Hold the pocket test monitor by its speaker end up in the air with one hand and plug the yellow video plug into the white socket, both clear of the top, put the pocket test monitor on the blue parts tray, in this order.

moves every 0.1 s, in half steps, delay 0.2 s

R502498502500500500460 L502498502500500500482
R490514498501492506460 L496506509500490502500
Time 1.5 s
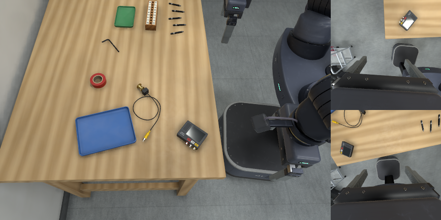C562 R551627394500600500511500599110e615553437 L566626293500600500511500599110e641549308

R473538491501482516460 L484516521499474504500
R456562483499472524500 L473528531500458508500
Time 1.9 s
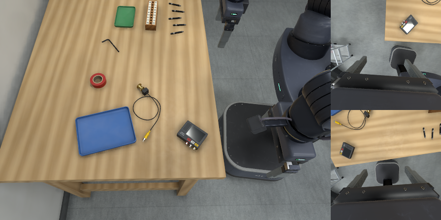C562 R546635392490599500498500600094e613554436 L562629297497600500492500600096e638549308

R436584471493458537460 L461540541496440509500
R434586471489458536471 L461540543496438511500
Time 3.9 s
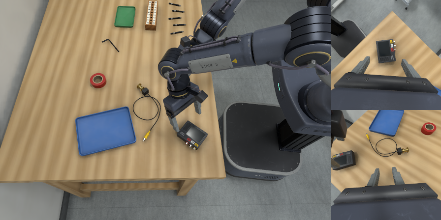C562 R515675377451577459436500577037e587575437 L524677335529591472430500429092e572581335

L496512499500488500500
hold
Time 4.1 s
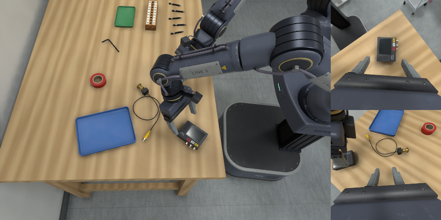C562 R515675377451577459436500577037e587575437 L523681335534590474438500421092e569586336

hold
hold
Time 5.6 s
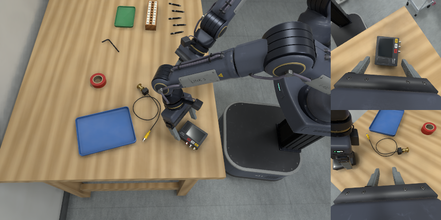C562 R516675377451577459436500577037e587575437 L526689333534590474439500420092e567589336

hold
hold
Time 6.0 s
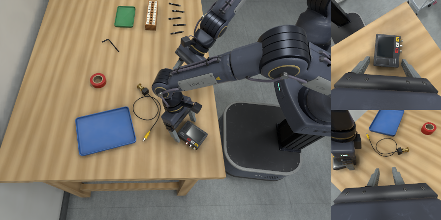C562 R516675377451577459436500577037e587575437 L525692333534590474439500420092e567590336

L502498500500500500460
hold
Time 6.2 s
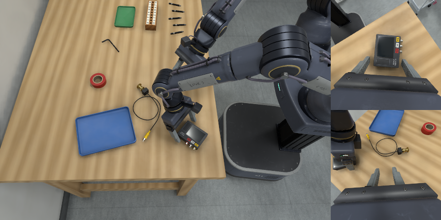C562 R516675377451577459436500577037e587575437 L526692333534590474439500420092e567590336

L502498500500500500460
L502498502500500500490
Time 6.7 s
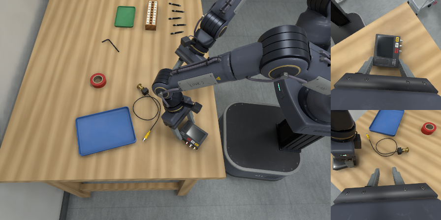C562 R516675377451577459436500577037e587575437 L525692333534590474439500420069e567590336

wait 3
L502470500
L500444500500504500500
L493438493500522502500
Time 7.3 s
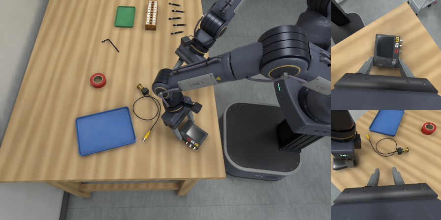C562 R516675377451577459436500577037e587575437 L525691333534590474439500420069e567589336

L485448481500542500500e516474493
L478464477500554500500e512482490
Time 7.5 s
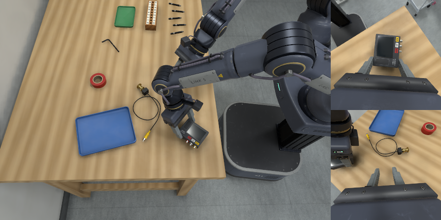C562 R516675377451577459436500577037e587575437 L525684333533591473437500423069e570585336

R502498500 L474480475500560500500
L474490476498560500500
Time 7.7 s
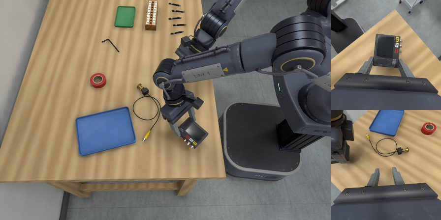C562 R516675377451577459436500577037e587575437 L523679331527591468423500436069e571582334

L474492476498560500500
L476494479500558500500
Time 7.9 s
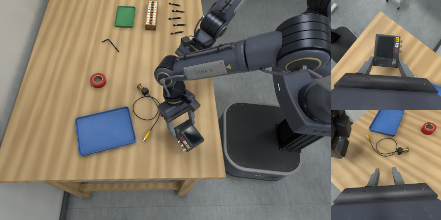C562 R516675377451577459436500577037e588575437 L520678328519591462411500455069e572581334

L476496479500558500500
L476496479500560502500
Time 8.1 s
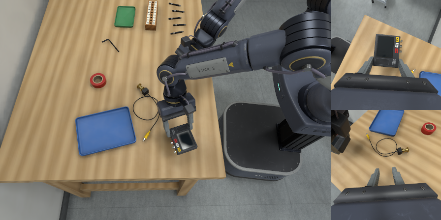C562 R516675377451577459436500577037e588575437 L517678325510590459403500476069e574579333

L476496479500560502500
R496498489 L475496481500558500500e511492465
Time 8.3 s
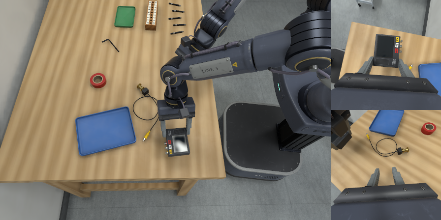C562 R516675377451577459436500577037e588575437 L514678323501591458400500499069e575577330

R491500476 L473496480500560500500
R487500465 L475496481500558500500
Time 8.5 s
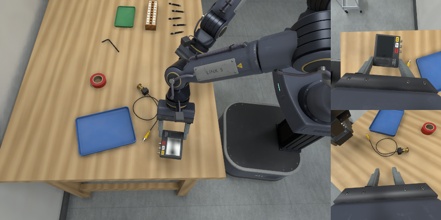C562 R516675377451577459436500577037e587576437 L511677321490591459403500522069e577576327

R484500458 L475496483500560500500
R481500453 L474496485500560500500
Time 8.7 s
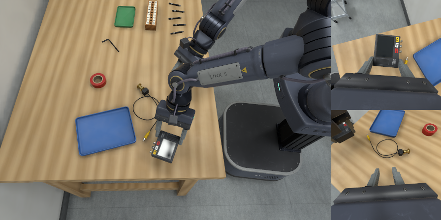C562 R514675373451577459436500577037e586577434 L507677318481591462410500544069e578575323

R478502449 L477496483500558500500
R476502446 L477496483500560502500
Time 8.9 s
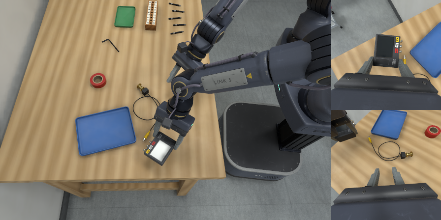C562 R512676369451577459436500577037e585579431 L504677317474591467422500563069e580575318

R476502446 L476496485500562502500
R478500447 L478496485500560500500
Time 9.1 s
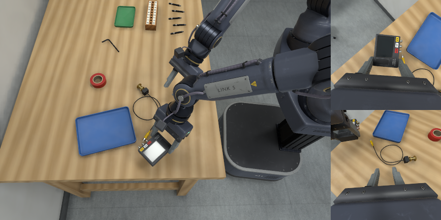C562 R509676363451577459436500577037e583582427 L502677315467591474438500579069e581575313

R476500446 L478494485500560500500
R476500446498498502500 L478494485500560500500
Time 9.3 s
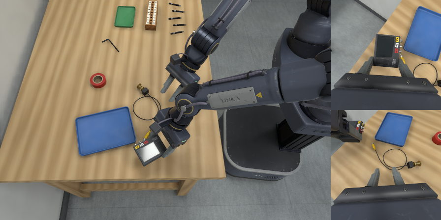C562 R506676357451577459436500577037e582586423 L499677313462591483458500591069e583576307

R478502447 L480496486500562500500
R477502451 L482498488500560502500e508554430
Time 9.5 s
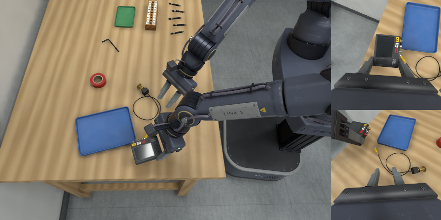C562 R503677350451577459436500577037e580590419 L496677311459591492480500598069e584580300

R478500449 L482496486500560502500
R481502453 L482496486500560500500
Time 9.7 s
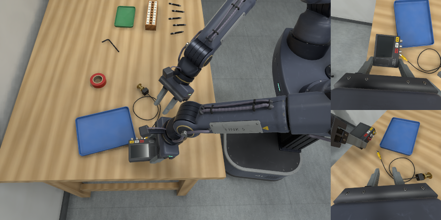C562 R500677345451577458435500576037e579595415 L494677310459591502503499600069e585585292

R480504457 L482496486500560502500
R481508464 L486498489500556502500
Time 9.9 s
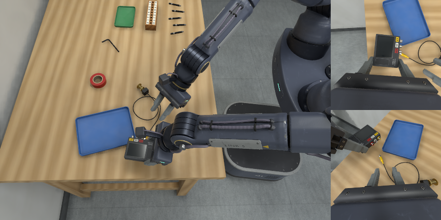C562 R498677339451577458436500576037e578600411 L492677308460591511525499597069e585592286

R484510468 L488496489500550502500
R486514477 L489496492500542500500
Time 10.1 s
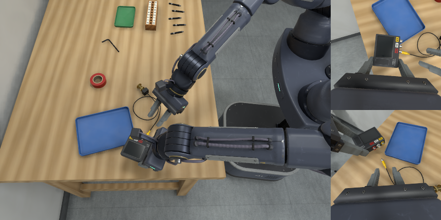C562 R495678334451577458436500576037e577605407 L490677306463591520546499589069e585598283

R488518487 L493496493500534500500
R493512495 L496496497498520502500
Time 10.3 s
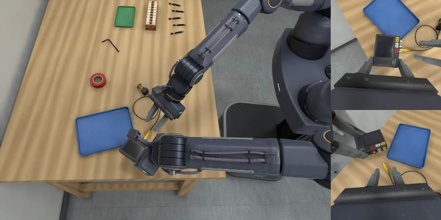C562 R493680331451576458436500576037e577610404 L488676305467591526561499579069e583603282

R498504498 L500498500498508502500
R502500500
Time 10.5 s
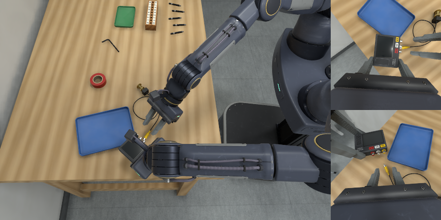C562 R492682329451577458436500576037e577613403 L487676304470591530570499572069e582606282

hold
hold
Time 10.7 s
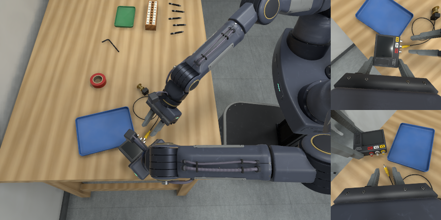C562 R491683329451576458436500576037e577614403 L487677304471591530571500570069e581606282

hold
hold
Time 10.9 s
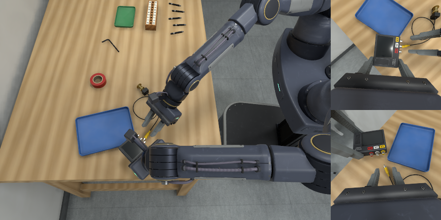C562 R491683329451576458436500576037e577614403 L487677304471591530571500571069e581606282

hold
R503496505
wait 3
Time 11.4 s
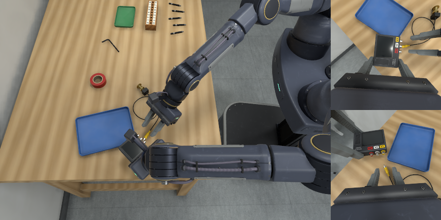C562 R491683329451576458436500576037e577613403 L487677304471591530571500571069e581606282

R493516495
R484534489502500500500
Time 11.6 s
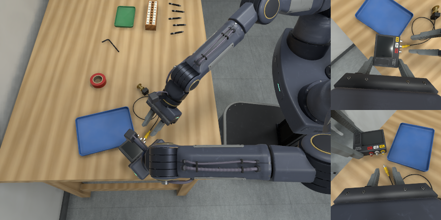C562 R491683329451576458436500576037e577613403 L487677304471591530571500571069e581606282

R489542492
R498532498500500500500
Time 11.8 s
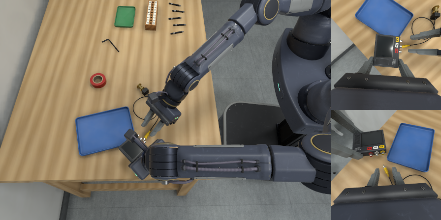C562 R490685328451577458436500576037e577621400 L487676304471591530571500571069e581606282

R504516503
hold
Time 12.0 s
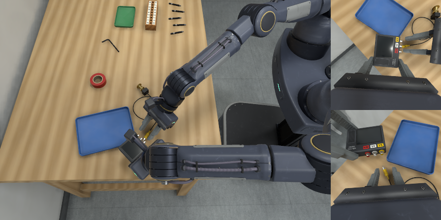C562 R489690327451577459435500576037e578625399 L487677304471591530571500571069e581606282

hold
R504496503500500500463
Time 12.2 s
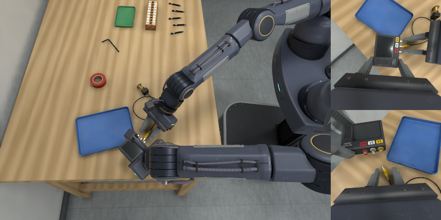C562 R489691328451577459435500576037e578626399 L487677304471591530571500571069e581606282

hold
hold
hold
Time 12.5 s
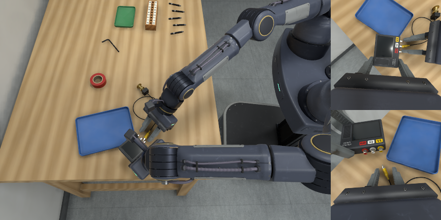C562 R489691328451577459436500576037e578626399 L487677304471591530571500571069e581606282

R504498503
hold
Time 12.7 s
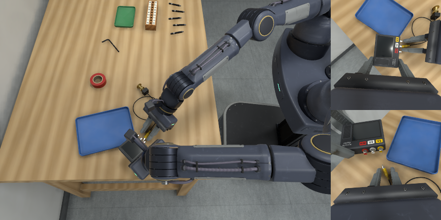C562 R489691328451577459435500576013e578626399 L487677304471591530571500571069e581606282

hold
hold
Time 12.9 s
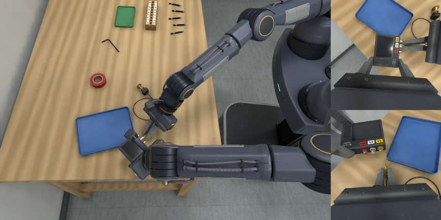C562 R489691328451577459435500576009e578626398 L487677304471591530571500571069e581606282

R513476509 L505496505
R523456519 L510496510
